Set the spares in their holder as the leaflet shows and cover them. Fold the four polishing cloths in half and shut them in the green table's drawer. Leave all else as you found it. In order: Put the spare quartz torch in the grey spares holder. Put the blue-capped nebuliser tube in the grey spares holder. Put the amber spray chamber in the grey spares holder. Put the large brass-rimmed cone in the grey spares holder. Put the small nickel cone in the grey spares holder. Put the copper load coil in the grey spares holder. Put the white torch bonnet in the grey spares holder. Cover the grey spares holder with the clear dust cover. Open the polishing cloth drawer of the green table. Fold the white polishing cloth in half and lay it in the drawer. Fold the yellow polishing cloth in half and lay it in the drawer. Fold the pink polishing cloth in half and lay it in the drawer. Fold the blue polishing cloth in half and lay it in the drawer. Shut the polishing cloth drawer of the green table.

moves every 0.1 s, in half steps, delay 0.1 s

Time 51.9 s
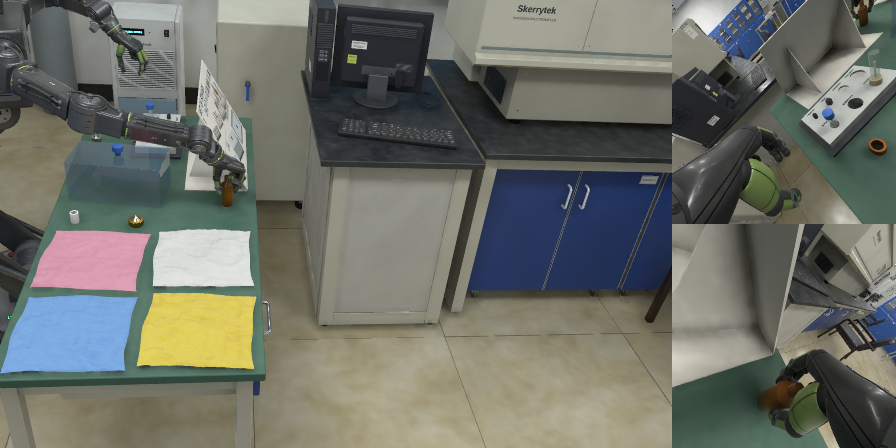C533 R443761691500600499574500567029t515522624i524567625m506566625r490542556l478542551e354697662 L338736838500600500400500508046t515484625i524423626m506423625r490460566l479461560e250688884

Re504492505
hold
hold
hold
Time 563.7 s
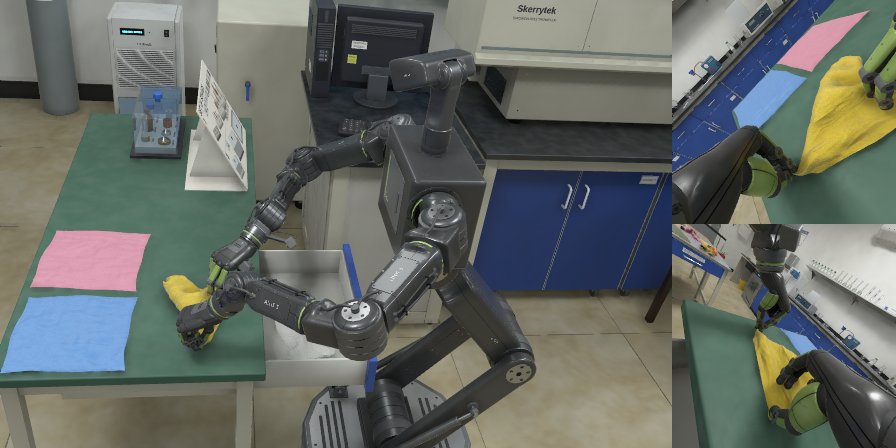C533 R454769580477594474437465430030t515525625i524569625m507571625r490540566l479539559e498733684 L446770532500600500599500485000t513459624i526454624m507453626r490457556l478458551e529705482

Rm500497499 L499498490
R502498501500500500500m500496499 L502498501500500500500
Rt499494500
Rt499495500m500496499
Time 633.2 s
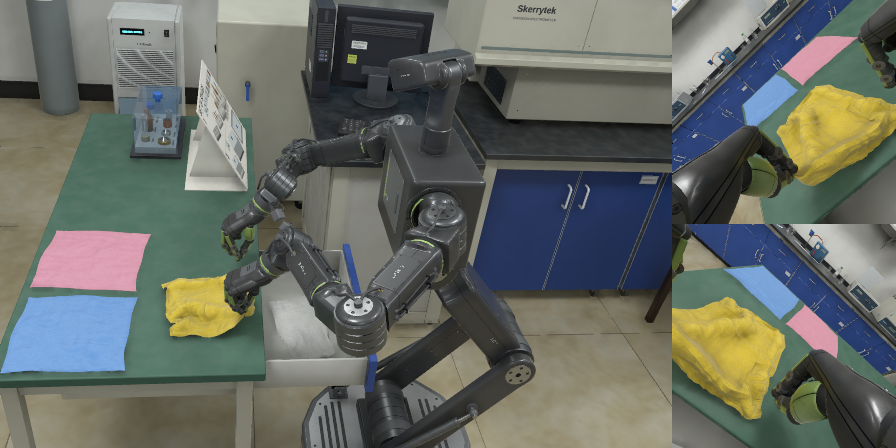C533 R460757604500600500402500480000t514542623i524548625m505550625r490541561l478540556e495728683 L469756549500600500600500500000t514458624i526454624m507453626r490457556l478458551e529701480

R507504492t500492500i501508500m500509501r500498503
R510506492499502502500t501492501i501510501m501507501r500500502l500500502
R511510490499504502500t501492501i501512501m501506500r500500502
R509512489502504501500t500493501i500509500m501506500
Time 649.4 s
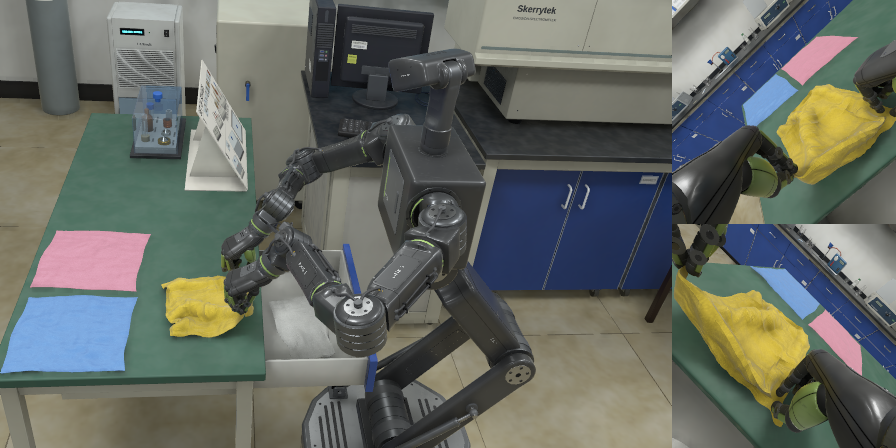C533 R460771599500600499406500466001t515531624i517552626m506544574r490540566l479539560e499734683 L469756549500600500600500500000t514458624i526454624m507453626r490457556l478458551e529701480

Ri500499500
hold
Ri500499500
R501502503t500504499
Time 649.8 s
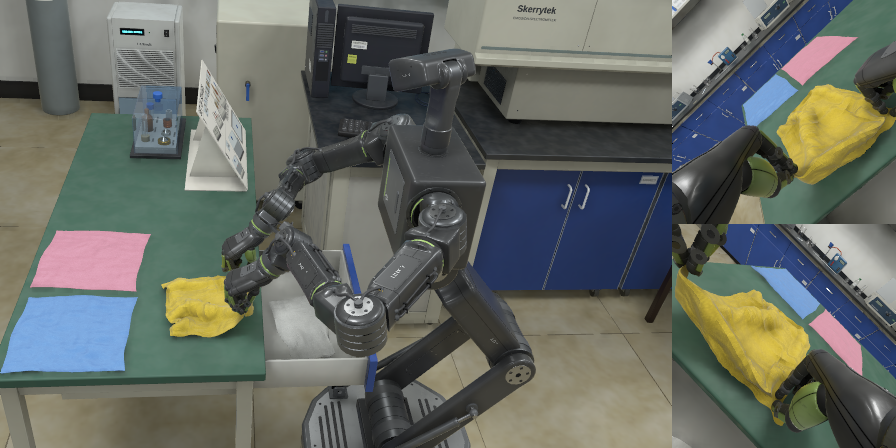C533 R461771599500600499406500466000t515532624i517548625m506544574r490540566l479539560e499734683 L469756549500600500600500500000t514458624i526454624m507453626r490457556l478458551e529701480

Rt501514496i502488495m500500498r500500498l500501498
Rt503526491i505478488m500500497r500500497l501500497
R501502503t503528489i505476486m500500497r500500497l501501497
Rm500500497r500500497l501501497
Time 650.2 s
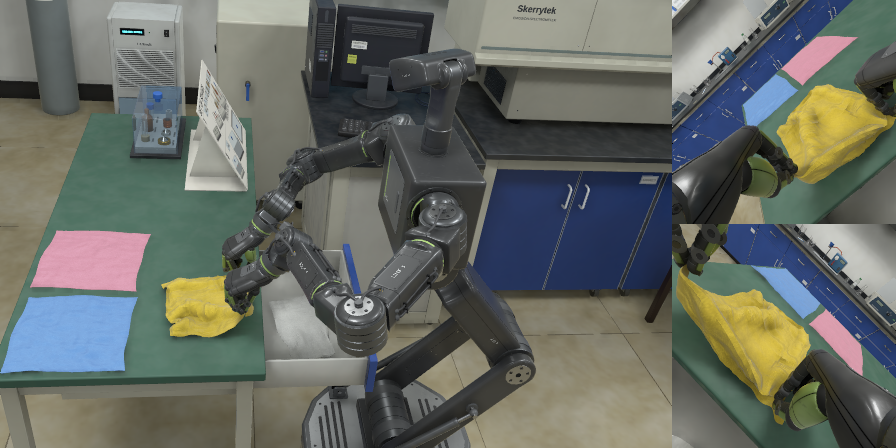C533 R461771599500600499406500466000t515535623i518544623m506544572r490540564l479539557e499734683 L469756549500600500600500500000t514458624i526454624m507453626r490457556l478458551e529701480

R499502502t504527489m500500497r500500497
Rt504528489i505477486m500500497r500500497l500500498
R498502503m500500497r500500497l500500498
Rt505528488i505476486m500500497l500500498
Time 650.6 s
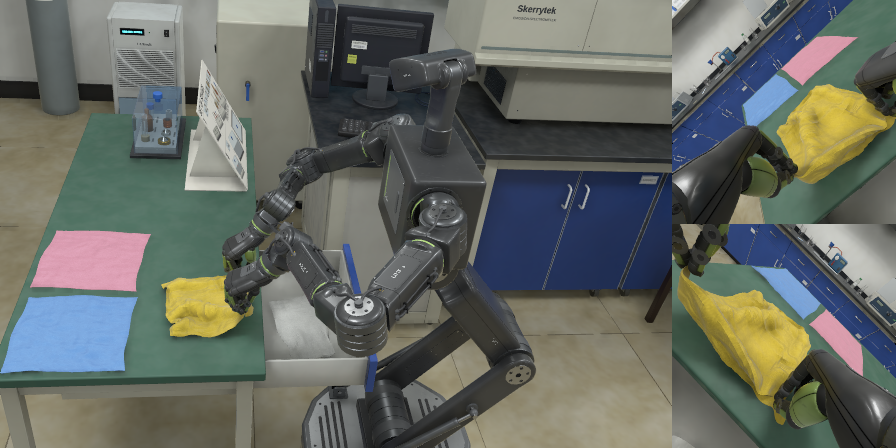C533 R461771599501600499406500466000t514536624i518544623m506544568r490540560l479540554e499734683 L469756549500600500600500500000t514458624i526454624m507453626r490457556l478458551e529701480

Rt505529488m500500497r500501497l500501498
R496502502m500500497l500501498
hold
R497502505m500501498r499501499l500501499
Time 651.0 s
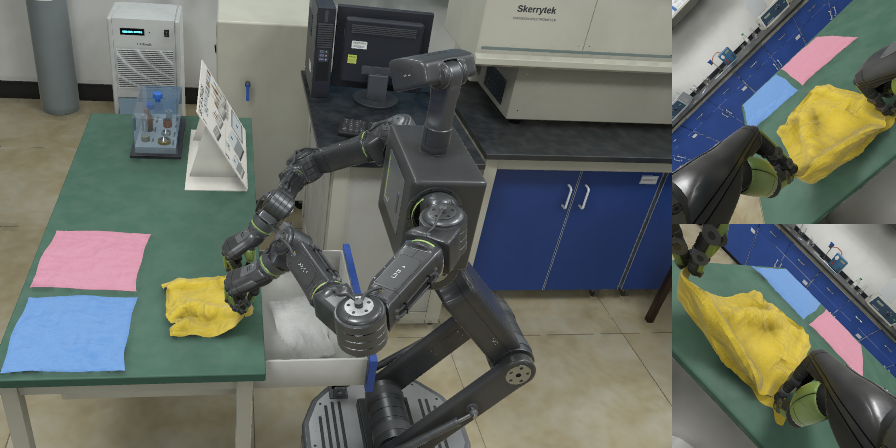C533 R461771599501600499406500466000t513536624i518543623m506544564r490541557l479541552e499734683 L469756549500600500600500500000t514458624i526454624m507453626r490457556l478458551e529701480

hold
R498502503r500501499
Rr500502499
hold
hold
R498500503
hold
R498502503
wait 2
R501496503
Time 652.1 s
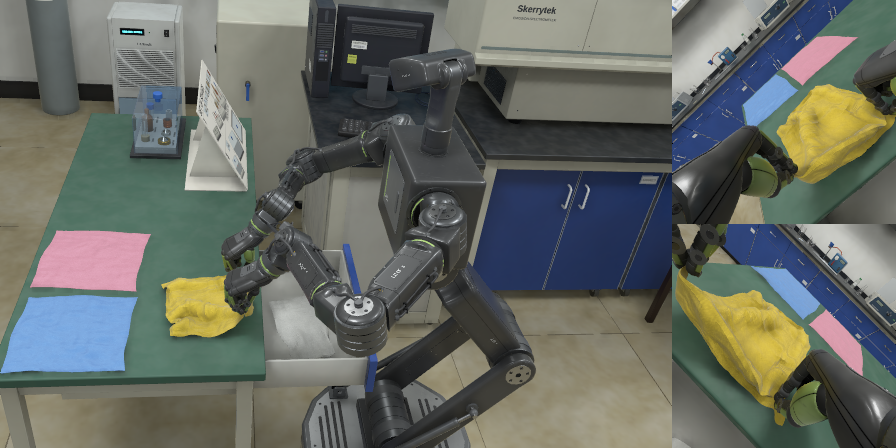C533 R460771599500600499406500466000t512537624i518543623m506545563r490543556l478542551e499734683 L469756549500600500600500500000t514458624i526454624m507453626r490457556l478458551e529701480

R501494503502502501500
R499490502
R502486501
R502482501
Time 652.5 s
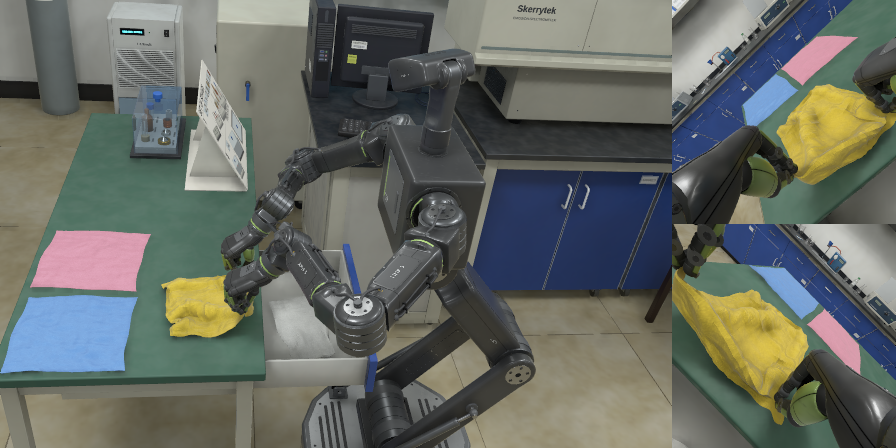C533 R460770599500600500406500467000t511538624i518543623m506545563r490543556l478542551e498734682 L469756549500600500600500500000t514458624i526454624m507453626r490457556l478458551e529701480

R502486501
hold
Rt506521492i503486493
Rt506520492i503488493
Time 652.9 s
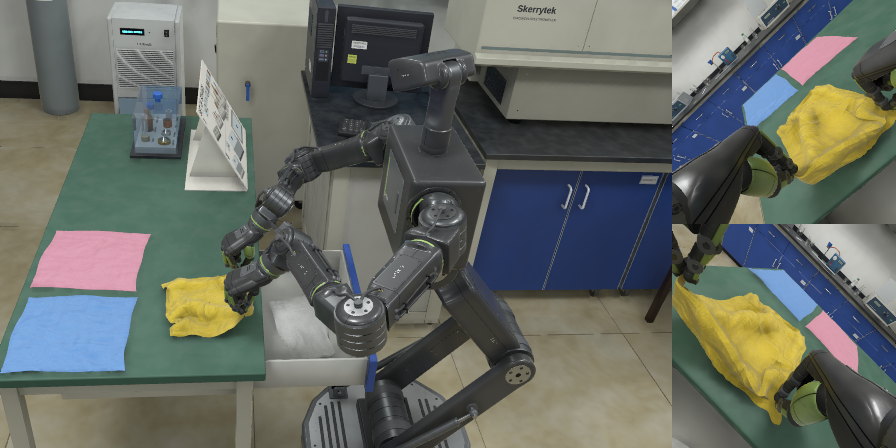C533 R460768599500600500406500467000t511538624i518544623m506545563r490543556l478542551e498733682 L469756549500600500600500500000t514458624i526454624m507453626r490457556l478458551e529701480

Rt504513496i502494497m500501498r500501498l500501498
Rt503506498i501498499m500501497
Rt502502499i500501500
R502492501t502500499i499502500m500499502r500499501l500499501
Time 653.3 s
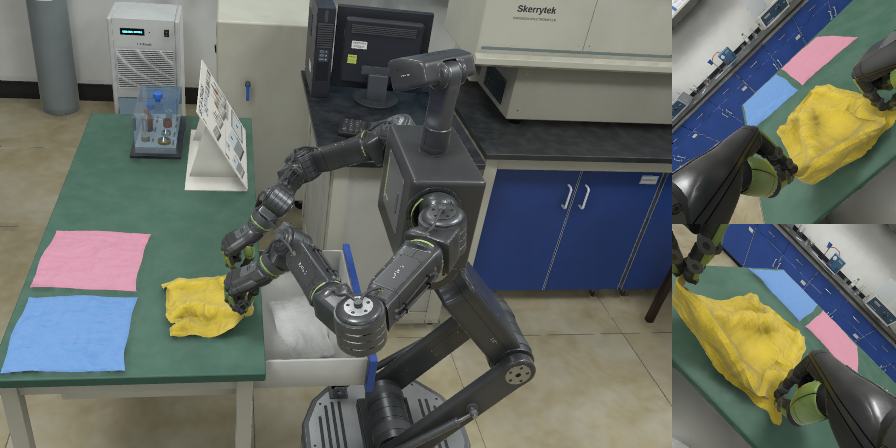C533 R460768599500600500406500467000t513539623i519548625m506546560r490544554l478543549e498733682 L469756549500600500600500500000t514458624i526454624m507453626r490457556l478458551e529701480

R501486503500502500500t501497500i499507501m500500507r500497506l502497504
R501480503500504500500t501496500i499510501m500498512r500497510l501497508
R501474503500504500500t500494501i498511501m500499507l501498506
R501472503500504500500t500496501m500500506
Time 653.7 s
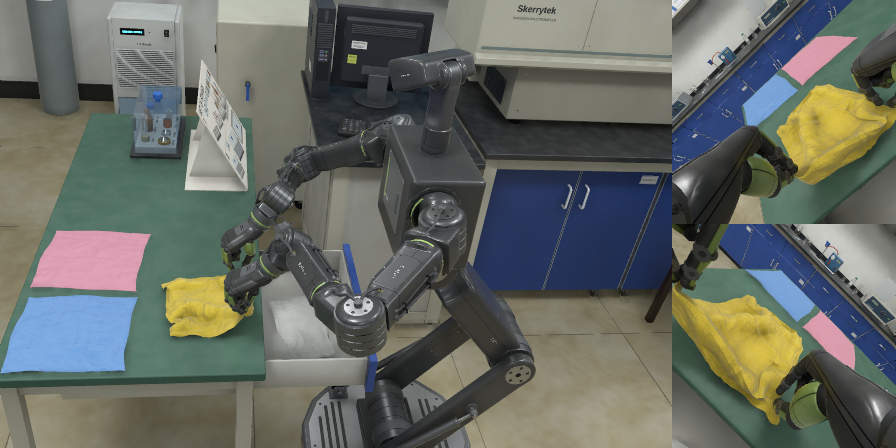C533 R460765599500600500405500469000t514535623i518557625m506544570r490540562l479540555e497732682 L469756549500600500600500500000t514458624i526454624m507453626r490457556l478458551e529701480

R501474503500506500500t501497501i499505500m500500504r500500502l500500502
R501478503i499502500m500500502r500500502
R501482503500502500500m500499501l500500502
R501488503
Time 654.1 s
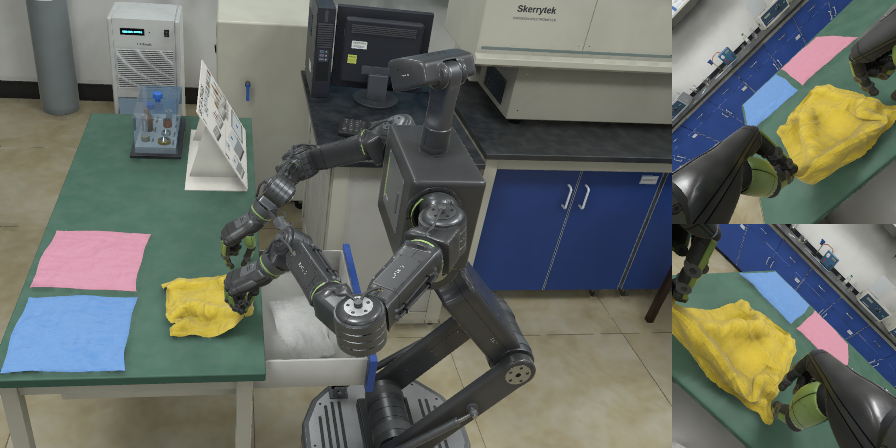C533 R460760600500600500404500472007t515531624i516563626m506544574r490540565l479539558e496731681 L469756549500600500600500500000t514458624i526454624m507453626r490457556l478458551e529701480

hold
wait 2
Ri499502500
Rt500492501i500512502m499501507
Rt500476502i502526502m498511531
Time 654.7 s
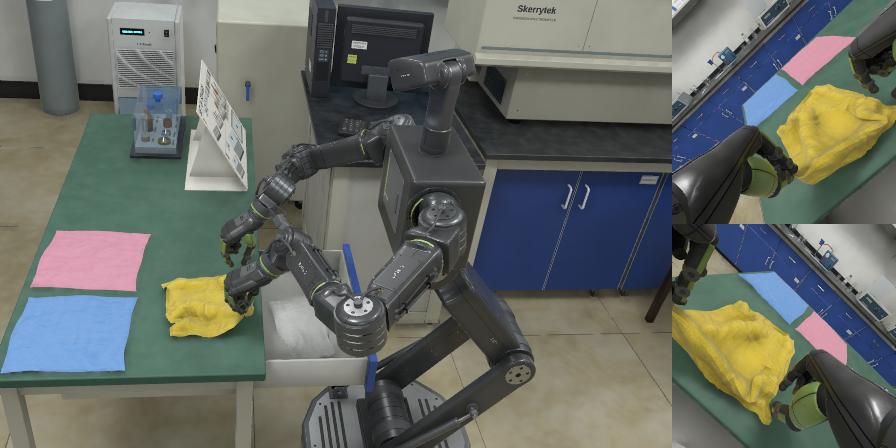C533 R460759600500600500404500472007t515531624i516563626m506543574r490541566l479539559e495730681 L469756549500600500600500500000t514458624i526454624m507453626r490457556l478458551e529701480

Rt500465500i506534499m499540547
Rt500467498i505529497m500553540
Rt500479496i506518496m502542518
Rm502525502
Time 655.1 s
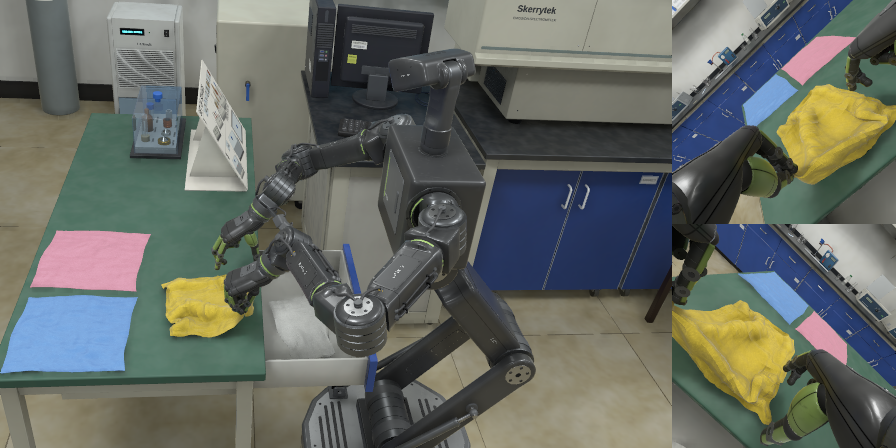C533 R460759600500600500404500472085t515494624i521602625m505588626r490541566l479539559e495730681 L469756549500600500600500500000t514458624i526454624m507453626r490457556l478458551e529701480

Rm501513499
Rm500508499
hold
hold
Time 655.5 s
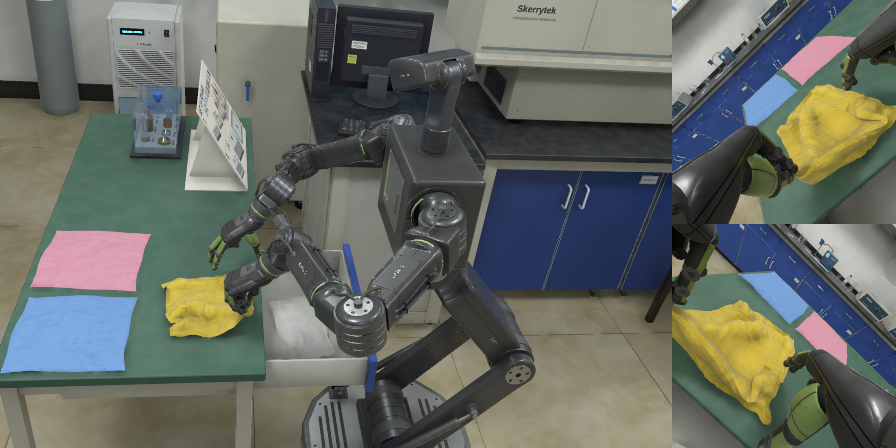C533 R460759600500600500404500472096t515488623i524606624m506606625r490541566l479539559e495730681 L469756549500600500600500500000t514458624i526454624m507453626r490457556l478458551e529701480

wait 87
R503500499500502500500t500504501i500497501m500497500
Rt500511502i500490502m500488500
R501502498500502500500m500487500
R501502498499504502500t500513500i500488500m500487500
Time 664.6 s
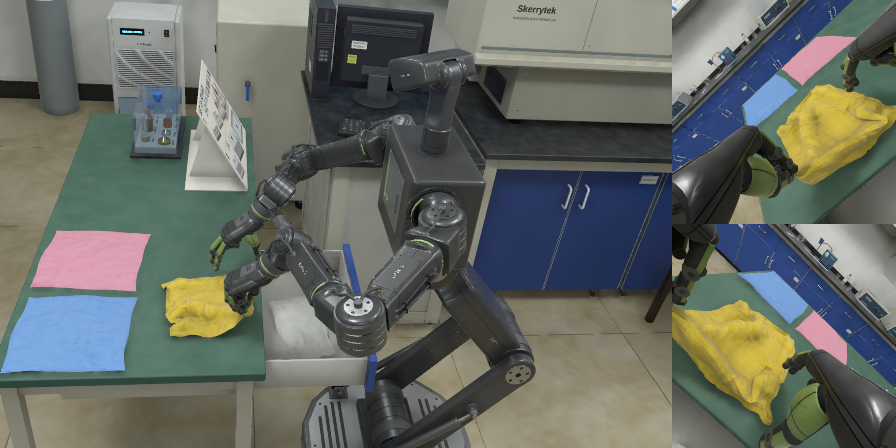C533 R460760600500600500404500473089t515495624i524599625m506598625r490541566l479539559e495730680 L469756549500600500600500500000t514458624i526454624m507453626r490457556l478458551e529701480

R501504498499504502500t500512500i500488500m500490500
R502504497500504500500t500512500i500489500m500490500
R502506497500506500500t500512500i500488500m500488500
R502508497500506500500t500504500i500499500m500499500
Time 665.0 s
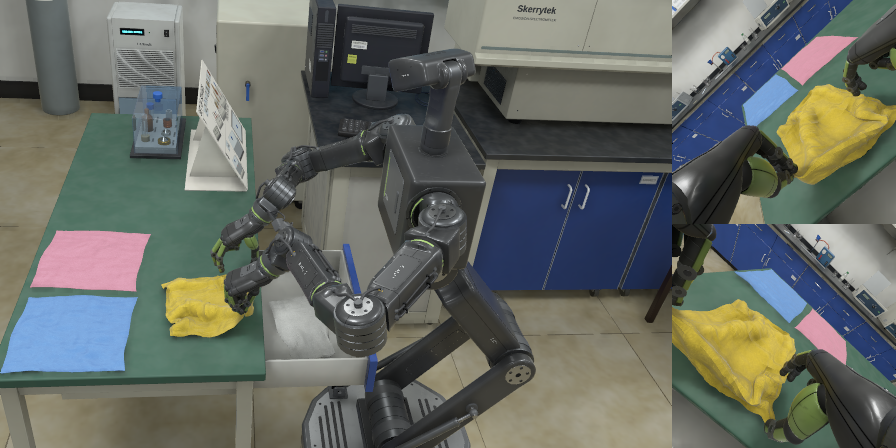C533 R460761599500600500403500476059t515510624i524585625m506584625r490541566l479539559e495731679 L469756549500600500600500500000t514458624i526454624m507453626r490457556l478458551e529701480

R501510498500504500500t501512499i500495500m500496499r500500498l500500499
R501510498500504500500t500507500i500490500m500490500r500499500l500500501
R501510498500504500500t500509500i500488500r500500501l500500501
R501510498500504500500t500502501i500495500m500496501r500500501
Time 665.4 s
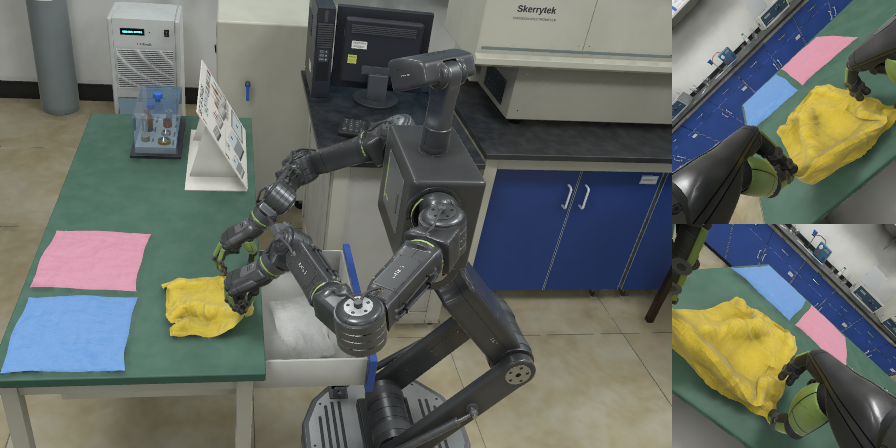C533 R460763598500600500402500480039t515521624i524575626m506574625r490540565l478539559e496733678 L469756549500600500600500500000t514458624i526454624m507453626r490457556l478458551e529701480

R502510501t500502500i500496500m500496500
R502510501499502502500t500503499i500497499m500497499
R502508501t501515496i499491498m500491497r500500498l501500498
R502508501500502500500t500505499i500497499m500498499r500500499l501500499
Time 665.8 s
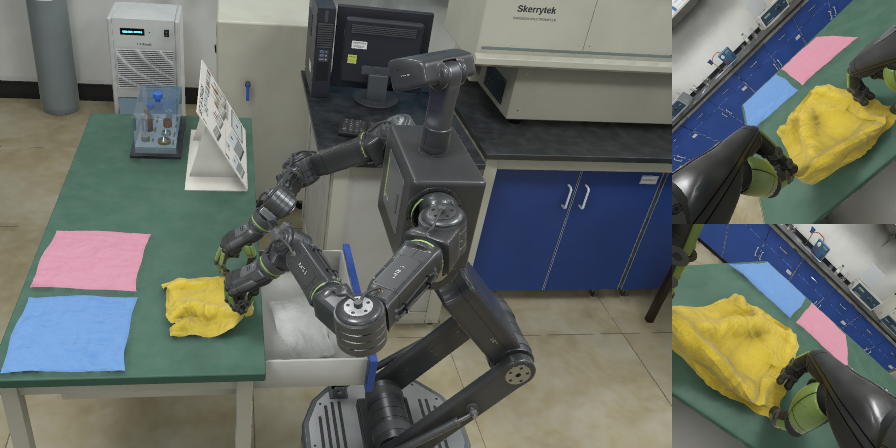C533 R460766598500600500402500482028t515525624i524569625m506569625r490540566l478539560e496734677 L469756549500600500600500500000t514458624i526454624m507453626r490457556l478458551e529701480

R502506501t501511498i500495499m500495499r500500498l500500498
Rt499493502i501504501m500504502r500500501l500500501
R502500501
hold
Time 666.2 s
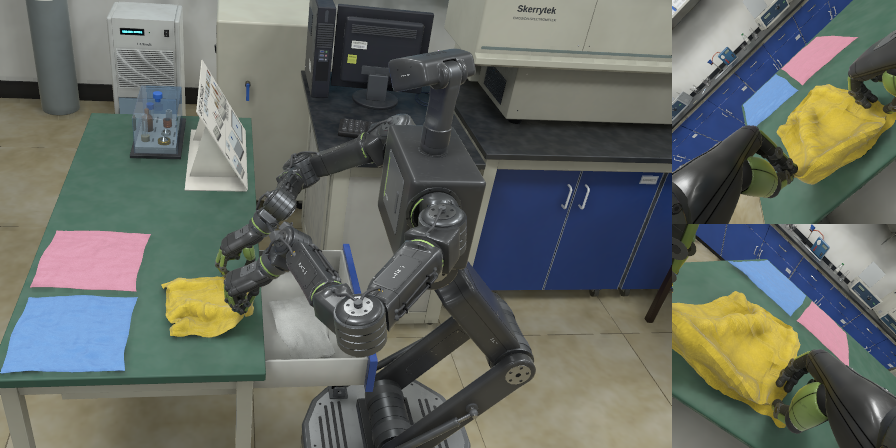C533 R460767598500600500402500482021t515531623i524566625m506567625r490540565l479539559e497735677 L469756549500600500600500500000t514458624i526454624m507453626r490457556l478458551e529701480

hold
hold
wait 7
R502506501
R502514501502502501500
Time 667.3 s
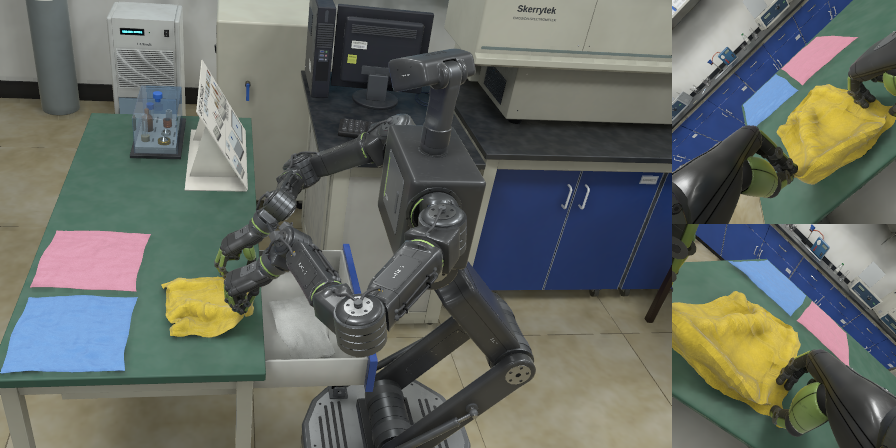C533 R460767598500600500402500482028t515525624i524569625m506569625r490540566l479539560e497735677 L469756549500600500600500500000t514458624i526454624m507453626r490457556l478458551e529701480

R501512503
R502502501500500500500
hold
hold
hold
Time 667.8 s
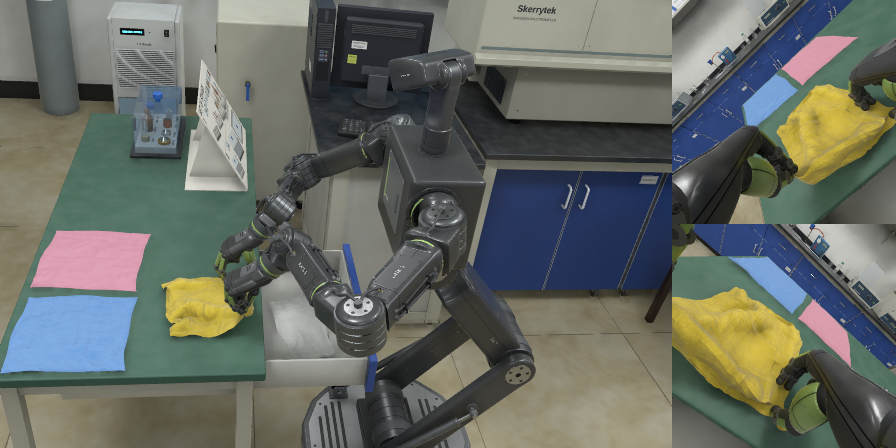C533 R460770598500600500401500483028t515525624i524569625m506569625r490540566l479539560e497736677 L469756549500600500600500500000t514458624i526454624m507453626r490457556l478458551e529701480

R502500501
R502502501
R502504501
R502504501
R502504501
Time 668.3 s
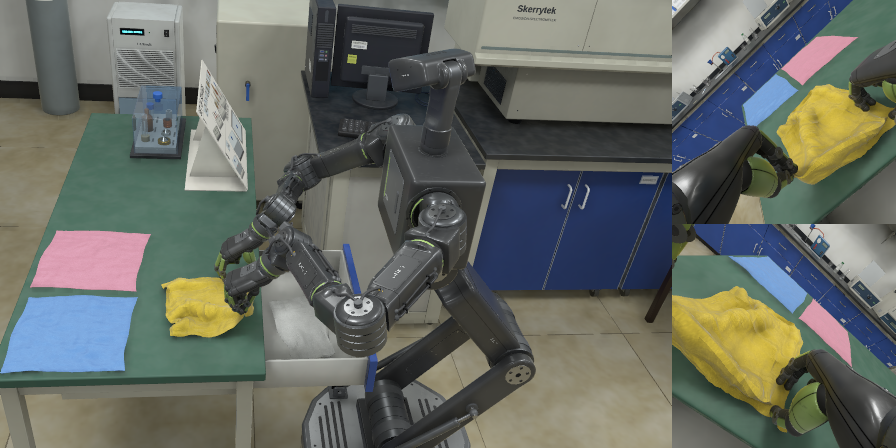C533 R460771598500600500401500483028t515525624i524569625m506569625r490540566l479539560e498736677 L469756549500600500600500500000t514458624i526454624m507453626r490457556l478458551e529701480

R502504501
R502504501
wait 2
Rt501505500i500496500m500496500
R501504503
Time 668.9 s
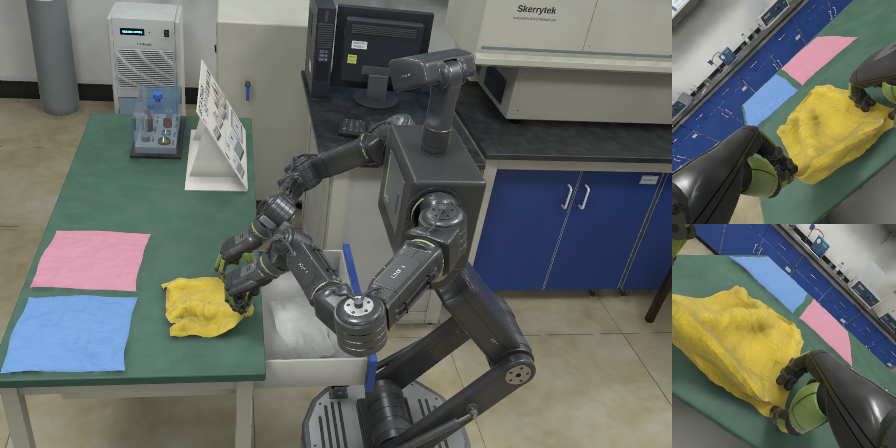C533 R460771598499600500401500483028t514525624i524568625m506569625r490540566l479539560e498736677 L469756549500600500600500500000t514458624i526454624m507453626r490457556l478458551e529701480

R499504502i500496500m500495500
Rt501501500i500496500m500495500
R496504502i500496500m500495500
R495504501i500496500m500495500
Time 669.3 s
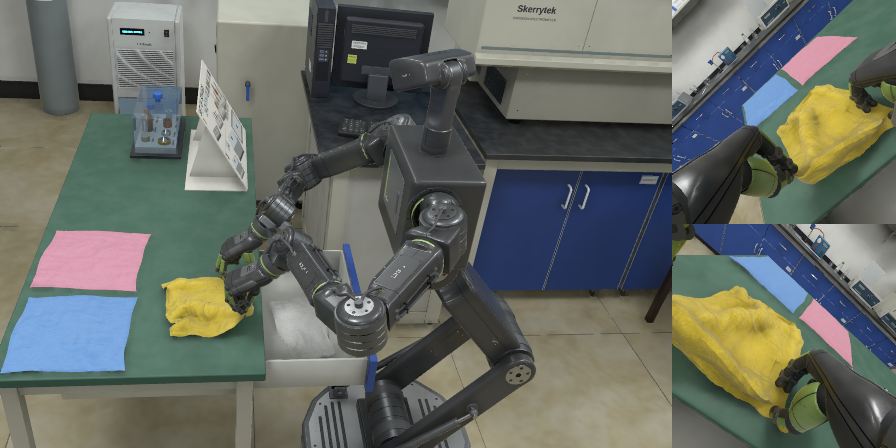C533 R459771598500600500401500483024t514525625i524564625m506564625r490540566l479539560e498736677 L469756549500600500600500500000t514458624i526454624m507453626r490457556l478458551e529701480

R495504501i500496500m500495500
R496504502i500496500m500495500
R496502502i500496500m500495500
R496502502i500495500m500495500
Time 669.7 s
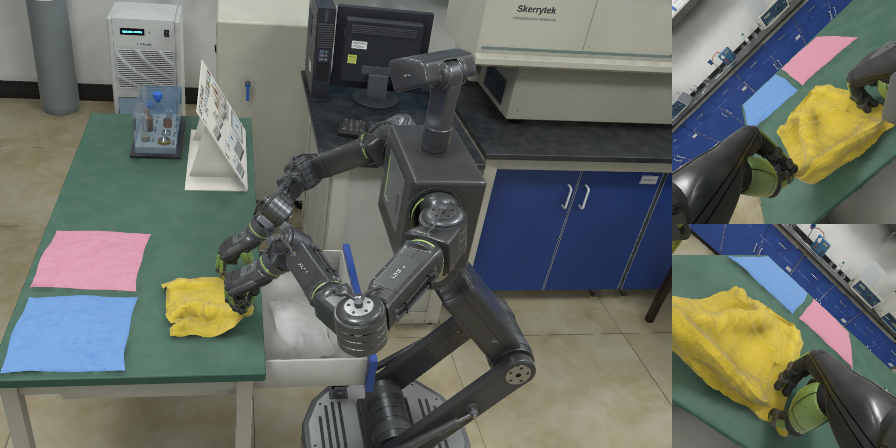C533 R458771597500600500401500483022t515521625i524559625m506558625r490540566l479539560e497736676 L469756549500600500600500500000t514458624i526454624m507453626r490457556l478458551e529701480

R496502502i500495500m500494500
R496504502i499495500m500494500
R497504501i499495500m500494499
R499504502i500495499m500494499
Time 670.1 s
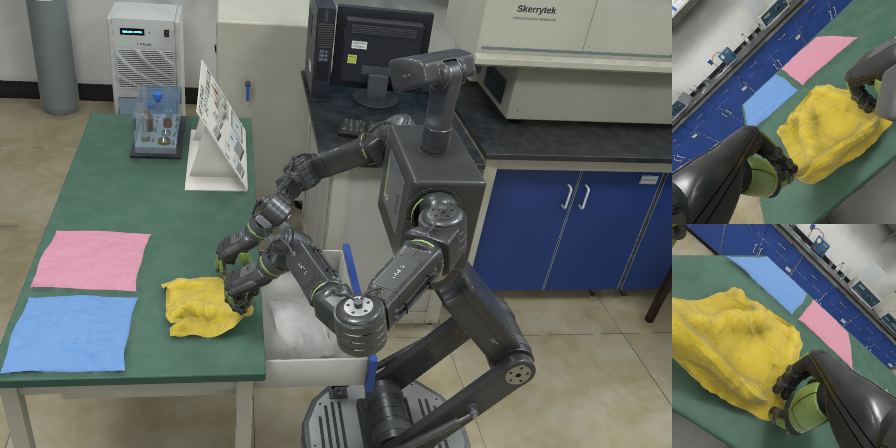C533 R457771597500600500401500483014t515523625i524553625m506552626r490540566l479539560e497736676 L469756549500600500600500500000t514458624i526454624m507453626r490457556l478458551e529701480

R501502503t500506499i500497499m500499499
Rt501515497i499496498m500497498r500500499l500500499
Rt502523494i498494497m499494496r500500497l500500497
R501504503t502525492i497492496m499491495
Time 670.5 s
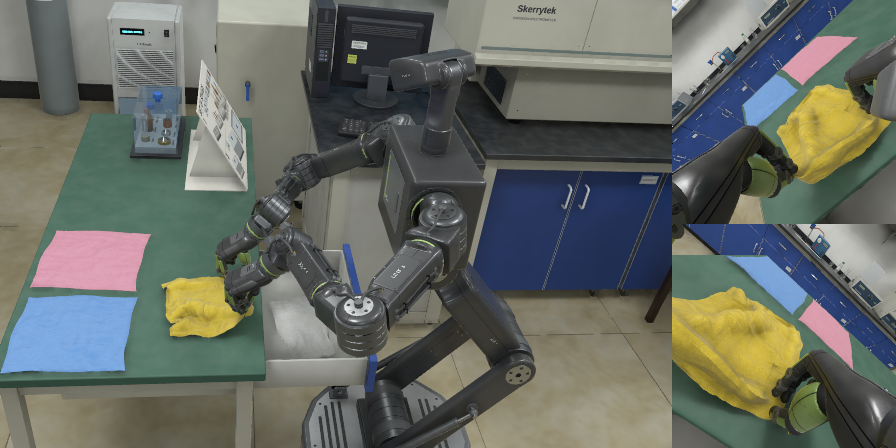C533 R457771597500600500401500483006t515527625i524548625m506548624r490540566l479539559e497736676 L469756549500600500600500500000t514458624i526454624m507453626r490457556l478458551e529701480

R501504503r500500497l501500497
Rr500500497
Rt502520493i498492497m498492496r500500497l501501498
Ri498491497m497491496r500500497l500500498
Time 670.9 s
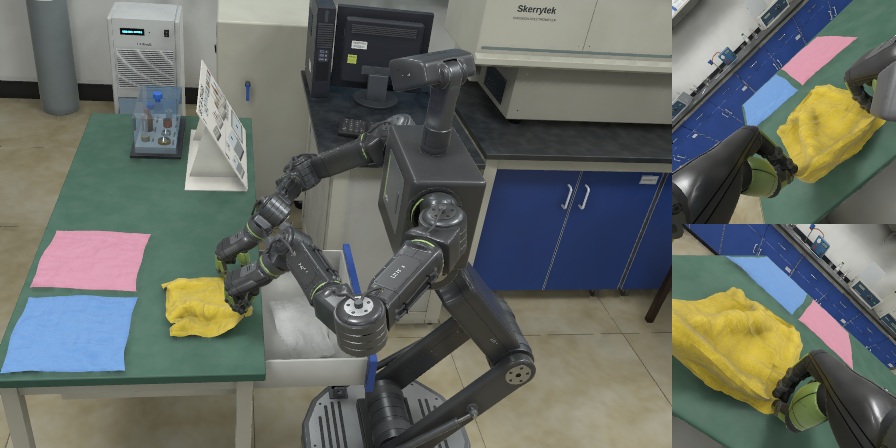C533 R457771597500600500401500483000t515533623i522547624m508547624r490540562l479539556e497736676 L469756549500600500600500501000t514458624i526454624m507453626r490457556l478458551e529701480

Rr500500497l500500498
Rt502521493m497491496l500500498
Rt502522492i497492496r500501498l500501498
Rm497491495
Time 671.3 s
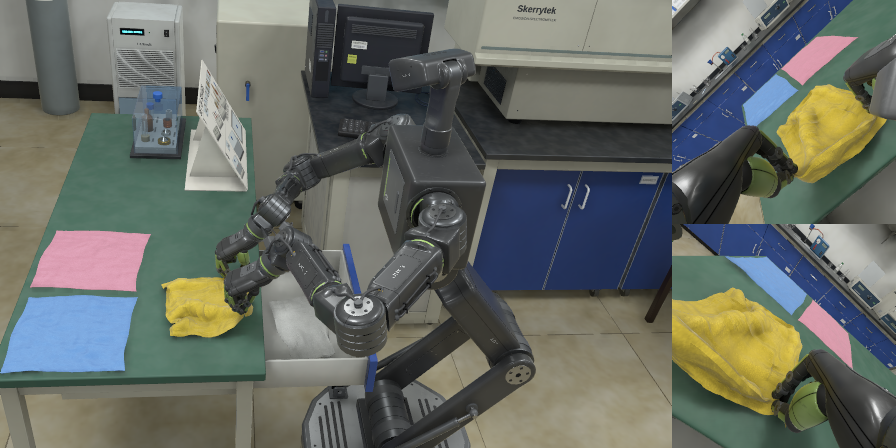C533 R456771597499600500401499483000t516532624i522545624m507546624r491540558l479540553e497736676 L469756549500600500600500500000t514458624i526454624m507453626r490457556l478458551e529701480

R502498501t502523492l500501499
R502498504i499491496r499501499l500501499
R502498504
R502492504500498500500r499501499
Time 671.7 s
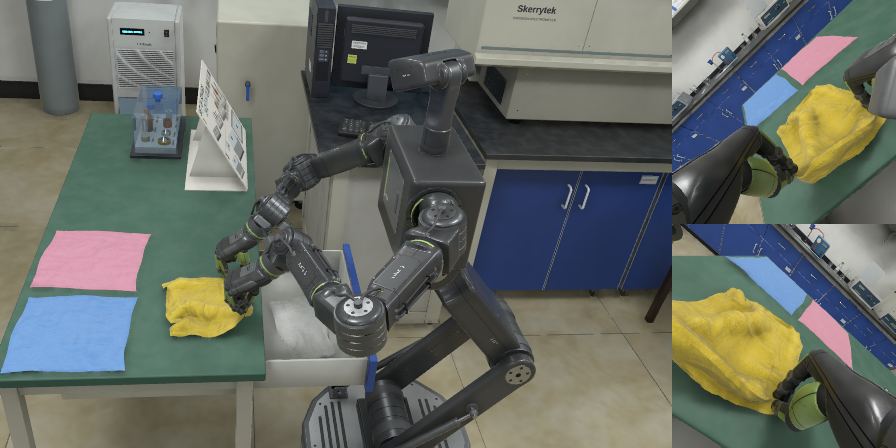C533 R456771597500600500401500483000t516533624i522546624m507546625r490541557l478541551e497736676 L469756549500600500600500500000t514458624i526454624m507453626r490457556l478458551e529701480

R503486502r500502499
R502480501500496500500
R502478501
R501478503500496500500
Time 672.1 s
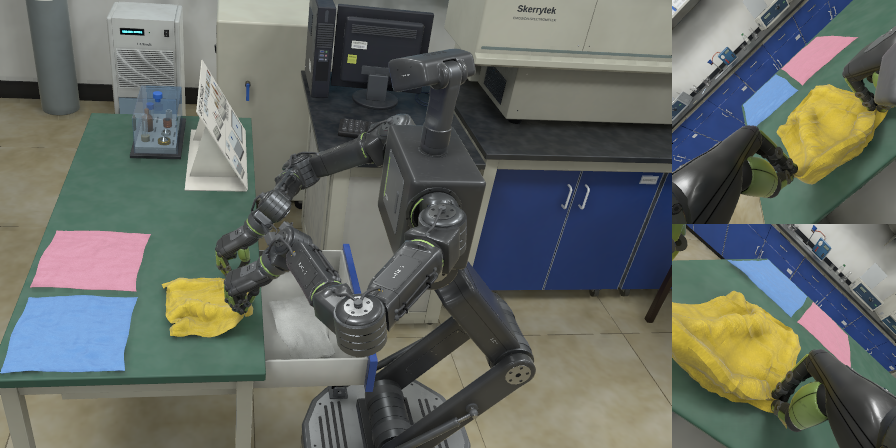C533 R457768597500600500402500481000t516533624i523545624m507546625r490543556l478542551e497735676 L469756549500600500600500500000t514458624i526454624m507453626r490457556l478458551e529701480

R502480504500494500500
R504480505500494500500
R505480507500496500500
R507482508498496499500
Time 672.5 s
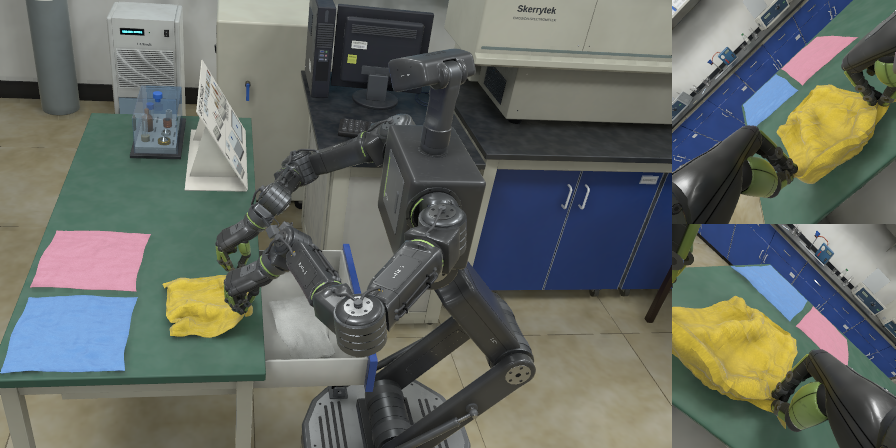C533 R457764598500600501403500477000t516533624i523545624m507546625r490543556l478542551e496733677 L469756549500600500600500500000t514458624i526454624m507453626r490457556l478458551e529701480

R507484508498494499500
R507484508500494500500
R506486506
R504490505500498500500
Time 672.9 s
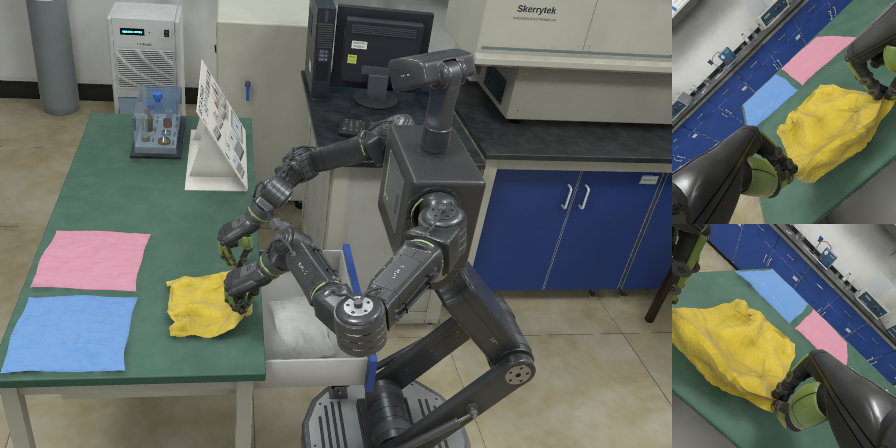C533 R458761600500600500404500473000t516533624i523545624m507546625r490543556l478542551e496732679 L469756549500600500600500500000t514458624i526454624m507453626r490457556l478458551e529701480

R504494505500498500500
hold
R502498501
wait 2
R502492501 L502492501
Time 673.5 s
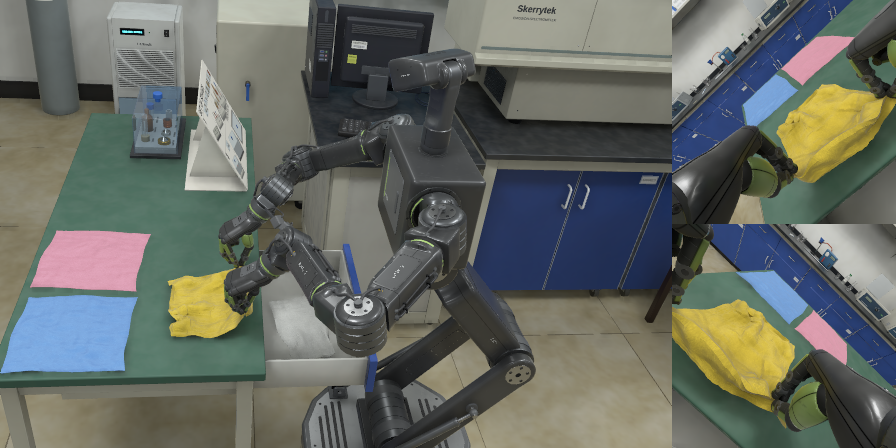C533 R459760600500600500404500472000t516533624i523545624m507546625r490543556l478542551e496731680 L469756549500600500600500500000t514458624i526454624m507453626r490457556l478458551e529701480

R501486503 L499486502
R500478504499500502500 L497480501499500502500
R499472506499502502500 L496476502
R500466507499502502500 L496470502501500503500
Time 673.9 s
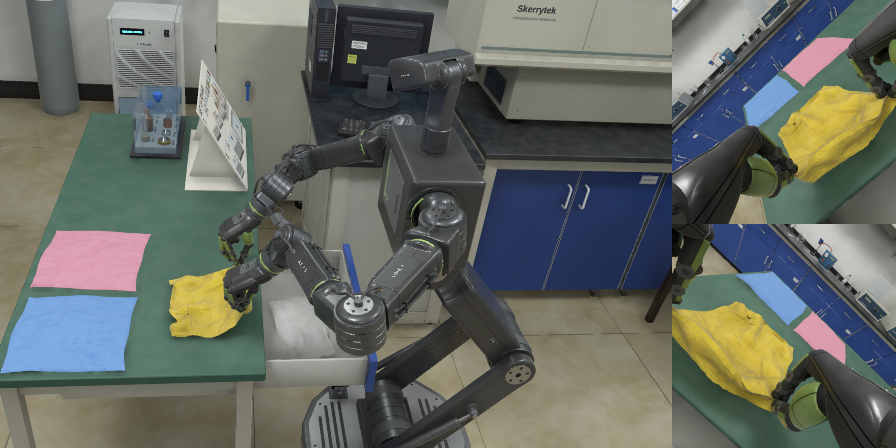C533 R458757600500600500404500473000t516533624i523545624m507546625r490543556l478542551e495730680 L469753549500600500600500501000t514458624i526454624m507453626r490457556l478458551e529700480

R500462507499502502500 L496464502
R499460506501502503500 L496464502499500502500
R499460506501502503500e488478500 L496464502
R499460506499502502500e489478503 L495462501499500502500
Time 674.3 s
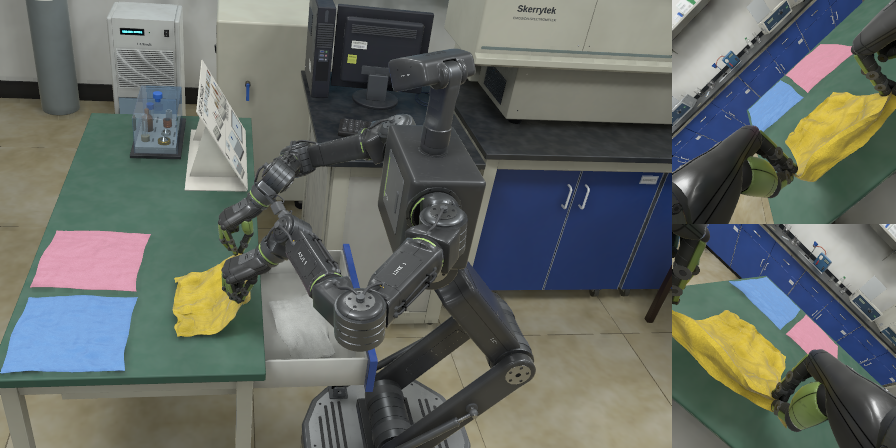C533 R458750601498600500403498474000t516533624i523545624m507546625r490543556l478542551e493727680 L467747549498600500600502501000t514458624i526454624m507453626r490457556l478458551e528697480

R498460508499502502500 L495462501500500504500
R499462506 L495464504
R499462506499500502500 L495462504
R497462505 L495462501
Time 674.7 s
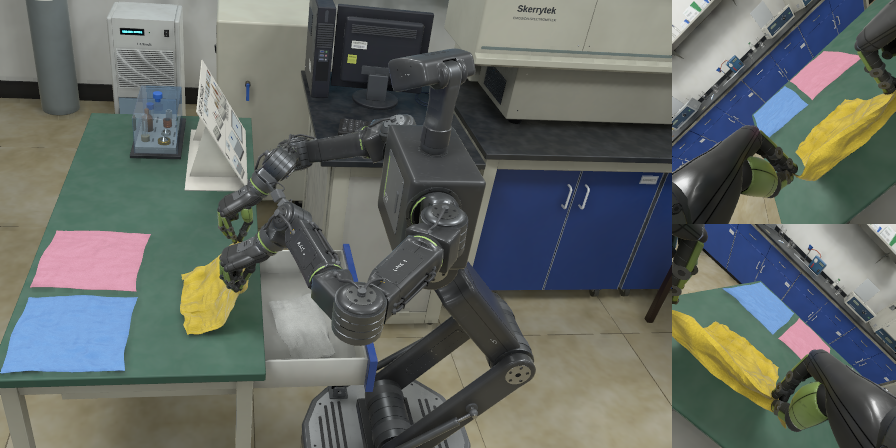C533 R457742603497600499403497475000t516533624i523545624m507546625r490543556l478542551e491723680 L466739549496600500600504500000t514459624i526454624m507453626r490457556l478458551e528694481

R497462505499502502500 L495462501499500502500
R499462506 L495462504
R499462506e494490499 L495462504e495478504
R497462505501500503500e491478499 L496462502499500502500
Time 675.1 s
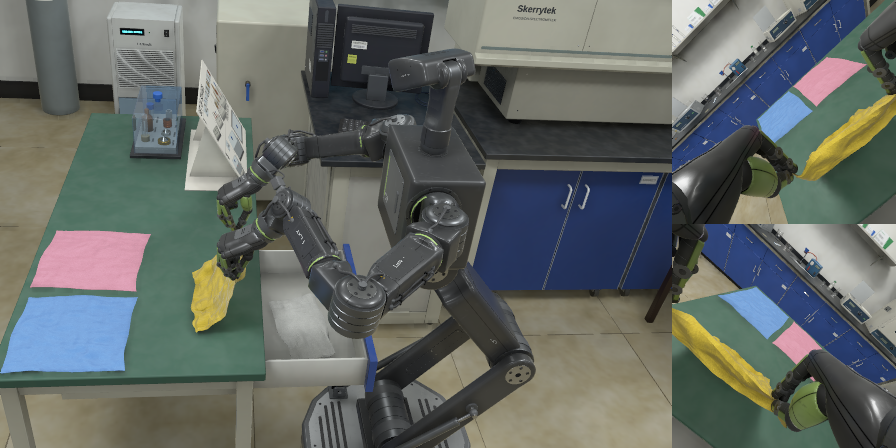C533 R457734604496600499403496476000t516533624i523545624m507546625r490543556l478542551e489719679 L464731550496600500600504500000t514459624i526454624m507453626r490457556l478458551e526691482

R497462505 L495462504
R496462507499502502500 L495462504
R497464505 L495460504501500503500
R499464506e492470502 L495460504
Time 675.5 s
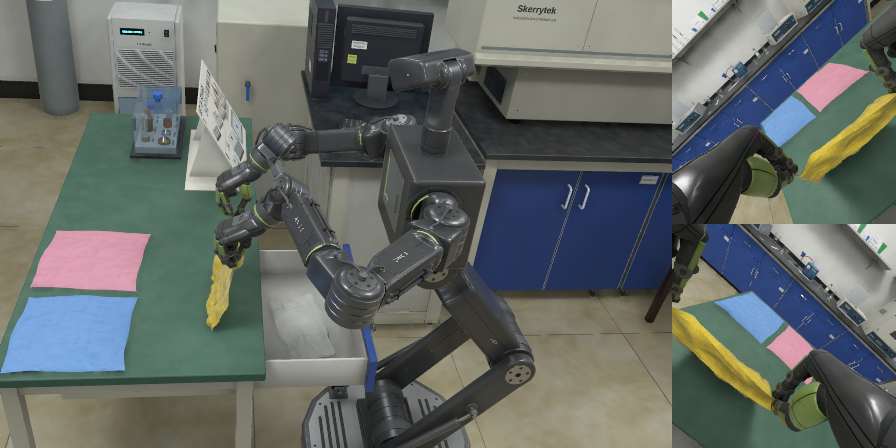C533 R455726605495600499403494477000t516533624i523545624m507546625r490543556l478542551e488715679 L463723550495600500600505500000t514459624i526454624m507453626r490457556l478458551e525687483

R499462506e491456511 L495460504
R497464505501500503500e493450517 L495460504
R497466505e495454513 L496462502
R497468505e496468502 L496464502
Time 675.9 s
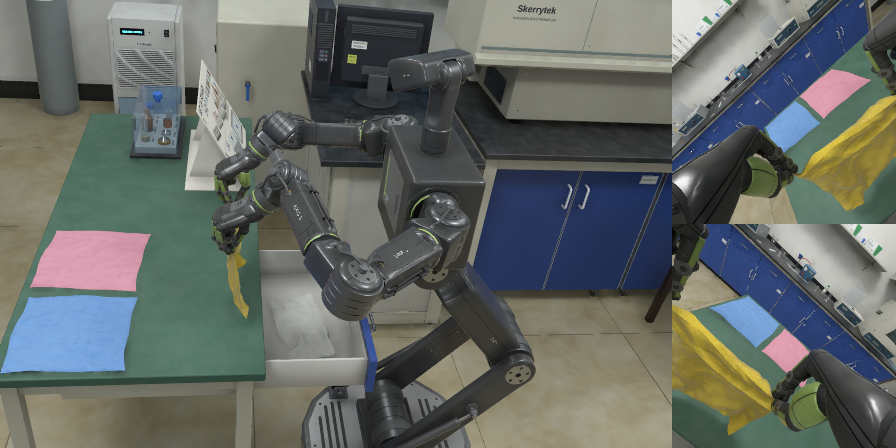C533 R455718606494600499403494477000t516533624i523545624m507546625r490543556l478542551e486706681 L461715551494600500600506500000t514459624i526454624m507453626r490457556l478458551e524683484

R497470505e497480501 L498468503499500502500
R498478503 L498474503
R501486503 L499482502
R502490501
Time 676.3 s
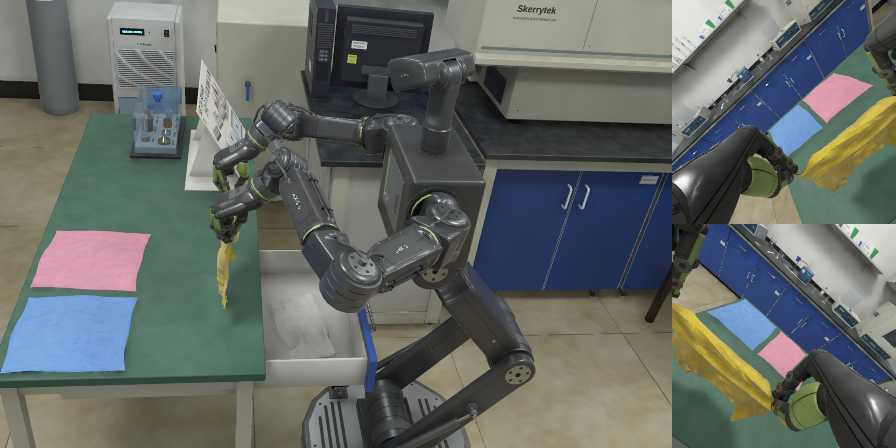C533 R454713606494600499403494477000t516533624i523545624m507546625r490543556l478542551e485701681 L460708552493600500600507500000t514459624i526454624m507453626r490457556l478458551e523680485

L502496501
hold
hold
hold
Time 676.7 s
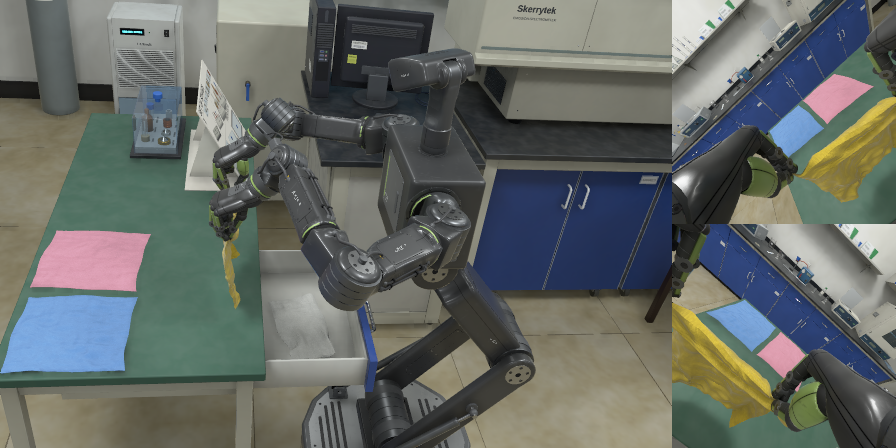C533 R454712606494600499403493477000t516533624i523545624m507546625r490543556l478542551e485700681 L460707552493600499600507500000t514459624i526454624m507453626r490457556l478458551e522680486

hold
hold
hold
hold
